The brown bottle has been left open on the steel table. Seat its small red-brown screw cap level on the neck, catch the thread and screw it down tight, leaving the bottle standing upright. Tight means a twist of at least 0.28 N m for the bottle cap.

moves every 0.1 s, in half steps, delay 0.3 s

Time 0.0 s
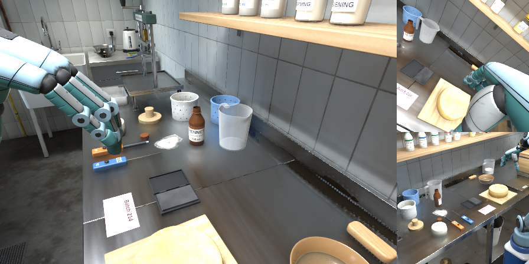C529 R451538312500600500592500540114t518487647i525624648m505625649r485625645l467623622e326521318

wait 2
Ri501500500r500488501l500497501
Ri502500500m502500500r500451492l502474508
Ri503500500r502430465l507437495
Rm502500500r503442437l509429462
Rr503474445l506455446
Rl501488458
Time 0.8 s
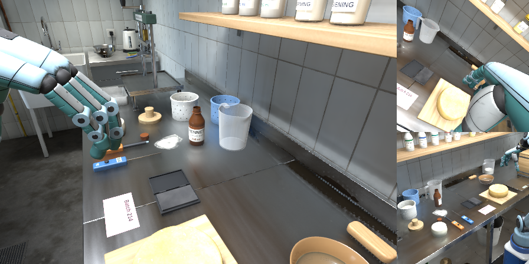C529 R451538312500600500592500540114t518487647i526624649m505625649r485605645l467615626e326521318

Rl500500484
Ri500499500r500500498l500501493
R500504514500498500500t500503501i500494501m500496500l501501496
R498510537500496500500t500507501i500491501m500493500
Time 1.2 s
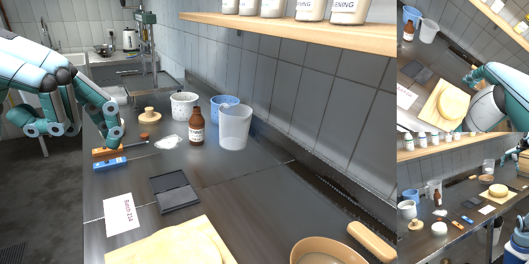C529 R451538312500600500592500540114t518487647i528624648m507625649r488548580l475545578e326521318

R496518560500492500500t500510501i500489500m500490500
R495522577502490499500t500511500i500490500m500490500
R494526587502488499500t500510500i500490500m500489500
R493526593502488499500t500510500i500490500m500489500
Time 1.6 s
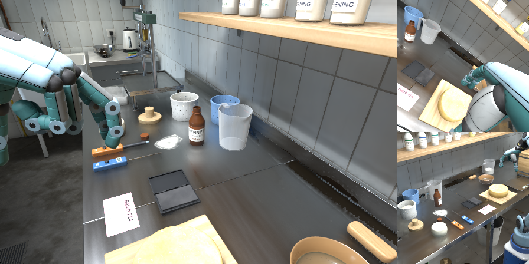C529 R451539315500600500591500541107t518492648i528616650m507619649r488548578l475546571e325521315

R493528597502488499500t500510500i500496500m500489500
R493528600502488499500t500504500i500496500m501495500
R494530606504486500500t500503500m501496500
R493534614504486500500t500502500i500499500m500498500
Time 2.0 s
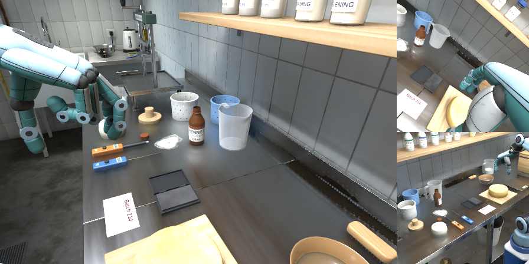C529 R450543329500600500589500546080t518506648i528602649m507605649r488548578l475546571e324522293

R492536621504484500500t500499500m500499500
R491540634503482501500t500502500i500499500
R491544649503480501500t500512499i500494499m500494499r500500498l500500498
R490548659503480501500t500501500i500499500m500499500r500500501l500501500
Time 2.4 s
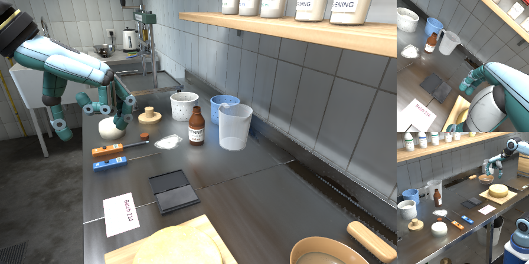C529 R449547343500600500585500552073t518510648i528600649m508600649r488548578l475546571e334520272

R489550664504480500500t500499500m500501500r500500501l500500501
R488550667504480500500l500500501
R488550667504478500500
R487552665504478500500
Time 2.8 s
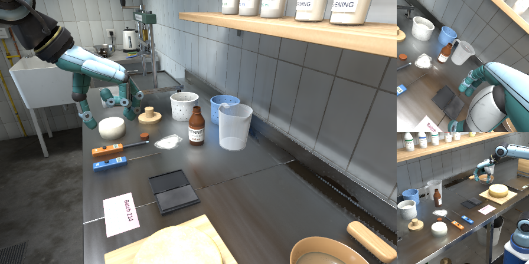C529 R448555369500600501579499561065t518515648i528598649m508597649r488548578l474547570e354514264

R489556664504478502500
R490562661504480502500
R491568660504480502500
R492574655504480500500
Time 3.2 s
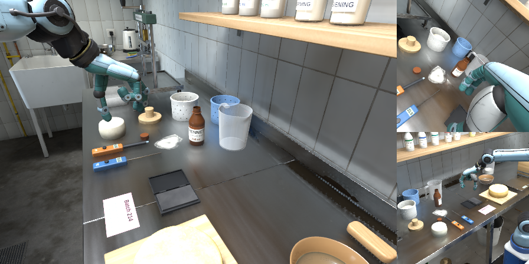C529 R446562395501600502571498570069t518512648i528599649m508599649r488548579l474546571e372508273

R493582652504482500500
R493594645504482500500
R494604635503484501500
R496602619504486502500
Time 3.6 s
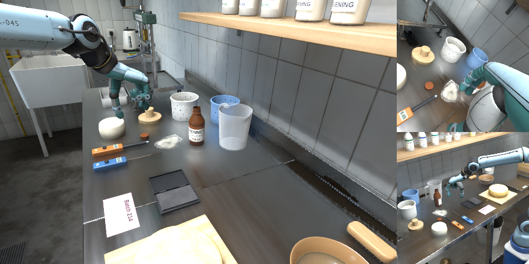C529 R445571418500600502564498577069t518512648i528599649m508599649r488548579l474546571e384504291

R497592599504488502500
R499574577503490501500
R500556555
R501536535503496501500
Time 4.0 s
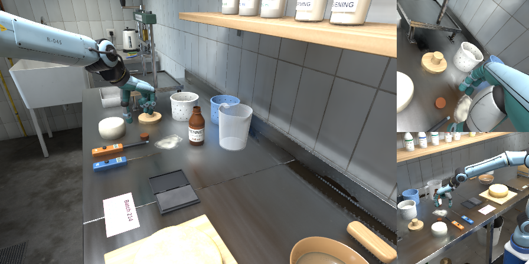C529 R444588442499600503556498583069t518512648i528599649m508600649r488548579l474546571e393505311

hold
hold
hold
hold
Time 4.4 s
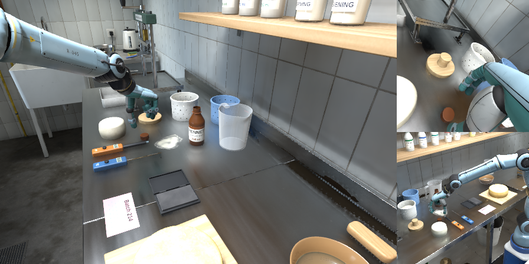C529 R443597451499600504552497585069t518512648i528599649m508600649r488548579l474546571e397507322

hold
R499516498t500502500i500499500m500499500
R498534497t500506500i500496500m500495500
R500552496i500495500
R498558494i500495500m500495500
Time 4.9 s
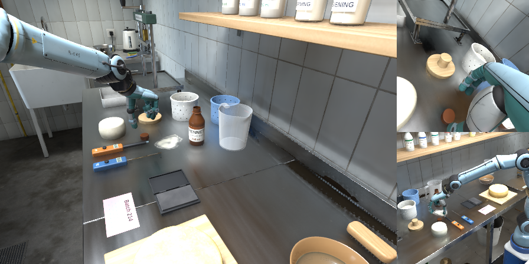C529 R444597451499600505552497585069t518512648i528599649m508599649r488548579l474546571e397507323

R498556494t500504500i500495500m500495500
R497552495i500495500m500495500
R498546497t500504500i500495500m500495500
R498536497t500504500i500494500m500495500
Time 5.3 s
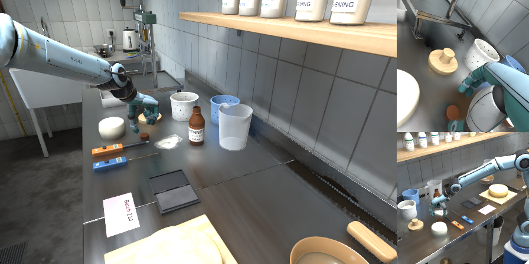C529 R443603451499600504552497585060t518517648i528595649m508595649r488548579l474546571e398508325

R499522498t500504500i500494500m500495500
Rt500504500i500494500m500495500
Rt500504500i500494500m500495500
Rt499504500i500494500m500495500
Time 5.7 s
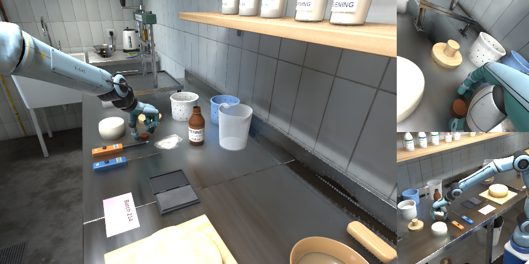C529 R443612450499600505552497585048t518522648i528588649m508588649r488548579l474546571e398509327

Rt499505500i500494500m500495500
Rt500505500i500494500m500495500
Rt500505500i500494500m500495500
Rt500506500i500494500m500495500
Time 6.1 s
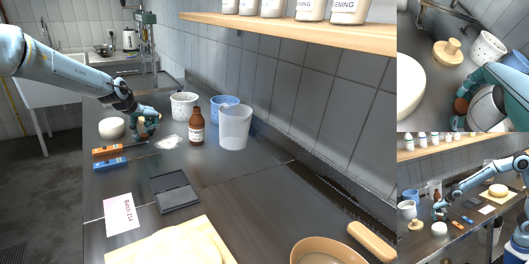C529 R443613450499600505552497585037t518526648i528580649m508582649r488548579l474546571e398509327

Rt500502500i500498500m500499500
Rt501517495i499492497m500494497r500500498l501500498
Rt503532489i498485494m499487494r500500496l501500497
Rt505542483i497480492m499482491
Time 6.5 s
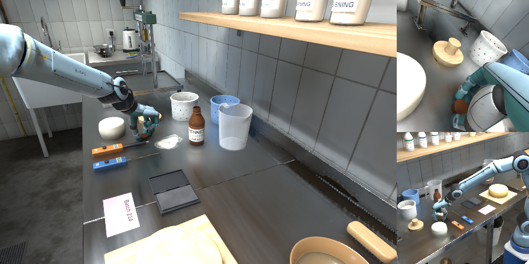C529 R443613450499600505552497585028t518530649i528574650m508576649r488548579l474546571e398509327

R500496500t504540484i496480492r500500496l501501497
R500478500500498500500t504540484i496478492m499481492r500500497l501501497
R500456500500494500500r500500497l501501497
R500426500500490500500r500501497l500500497
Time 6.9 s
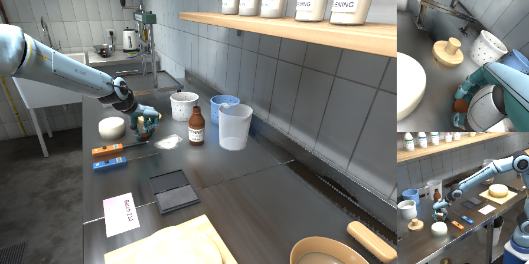C529 R443613450499600505552497585024t518533648i529573649m507576649r488548576l475547569e398509327

R502400499500488500500
R500372500500486500500r500501497l500500497
R503356498500482500500
R512346497499480498500t506540483r500501497l500501498
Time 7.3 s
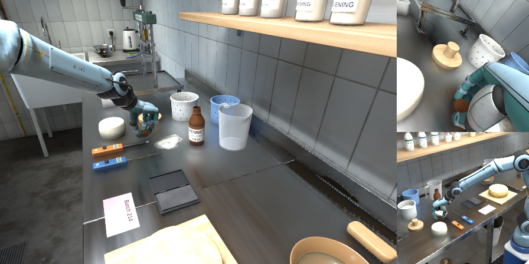C529 R443609450499600504551497586023t517533648i530572649m507575649r488548572l475548565e398508325

R529346493498476497500
R558360491498472494500
R588380486497470492500t506540484i494479491r499502499l500501499
R617416482496468491500
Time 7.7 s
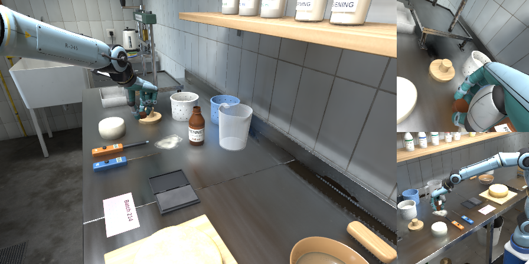C529 R444586450499600504542497591023t517533648i530572649m507575649r489549569l475548562e396505319

R637446476497468488500
R650474475497470485500
R652490474497472485500
R640498477497474485500
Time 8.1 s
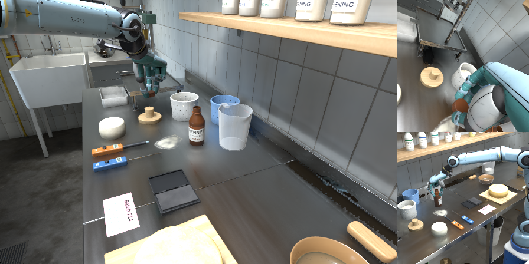C529 R456566448502600503527497596023t518533648i528573650m506575649r488550567l474549561e399504320

R622502479499478487500
R593502483500482488500
R570502486499488491500t503540484i497477491r500501499
R541502493
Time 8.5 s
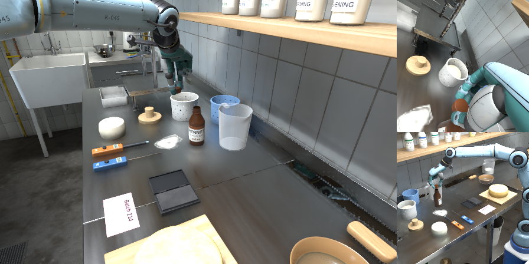C529 R480563444509600502511497599023t519533648i528574650m506575649r488551567l474549561e408506326

R521500496
hold
hold
R500500500
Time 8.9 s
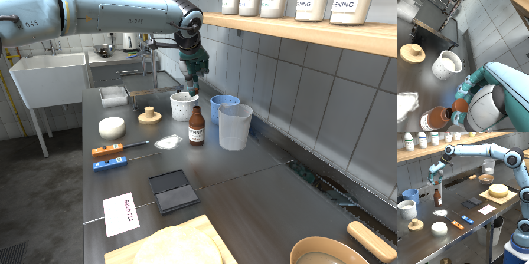C529 R493563441514599503503497600023t518533648i529573650m506575649r488551566l474549560e414508329

hold
R500502500
R498512501
R499524503
R498538504
R499544506
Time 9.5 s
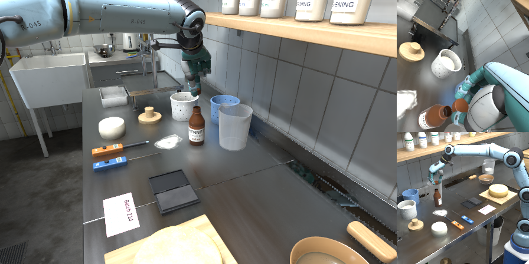C529 R494563441514599503503497600023t518533648i529573649m506575649r488551566l474549560e415508330

R499546506
R499544506
R499538503
R499528503
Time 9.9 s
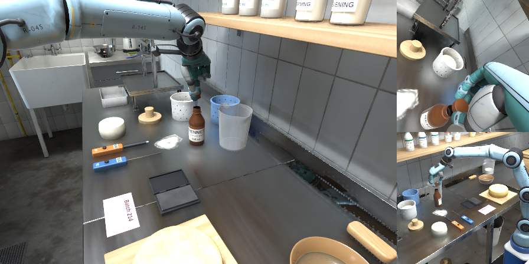C529 R494567441514599502503497600023t518533648i529573649m506575649r488551566l474549560e415508330

R500520500
R501516502
R503510501
R504506500
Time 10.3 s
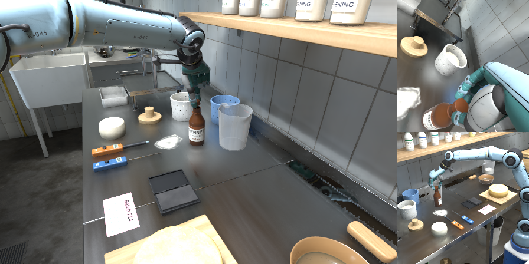C529 R493575442514599503503497600023t518533648i529573649m506575649r488551566l474549560e415509331

R506502498
R506502498501500502500
R507502500501498509500
R507502500501498516500
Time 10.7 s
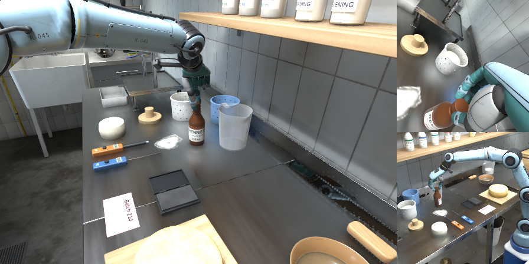C529 R494577442514599503503497600023t518533648i529573650m506575649r488551566l474549560e415509331

R507504500501498523500
R507506500501500523500
R506510498501500521500
R504510500501500516500
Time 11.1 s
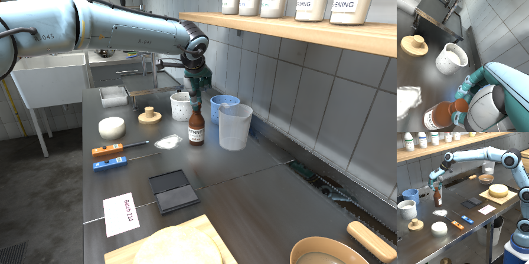C529 R495577442511599503502497600023t518533648i529573649m506575649r488551566l474549560e417510332

R503510501t503539484i495477490
R500510500
R500508500
hold
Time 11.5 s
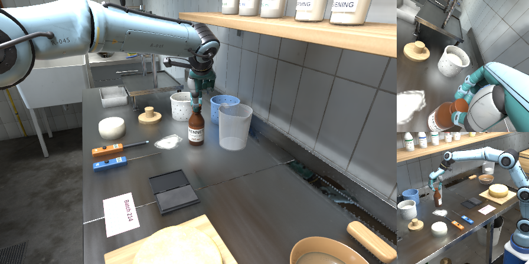C529 R495578442499600504502496600023t518533648i529573649m506575649r488551566l474549560e422511334

hold
R500512500
R500518500
R500526500498504501500
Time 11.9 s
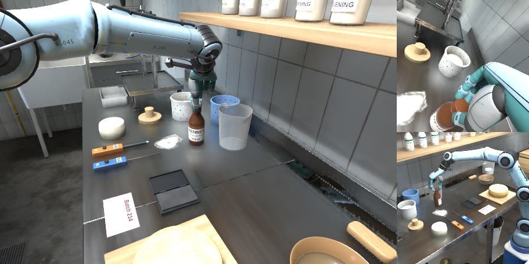C529 R495579442497600504502496600023t517533648i528573649m506575649r488551566l474549560e422512335

R500532500498510501500
R502532499498524501500
R502532499498538501500t505540484i497479492
R502532499498558501500
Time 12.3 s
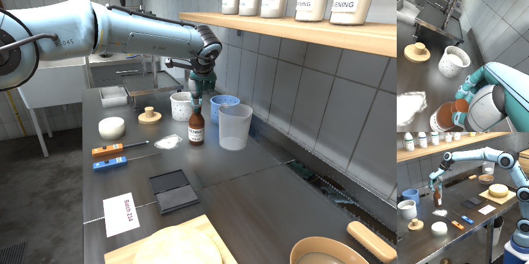C529 R495579443497600504503496600023t517533648i528573649m506575649r488551566l474549560e422512335

R502532499498572501500
R501532497498580501500
R501532497497580499500
R501532497497578499500
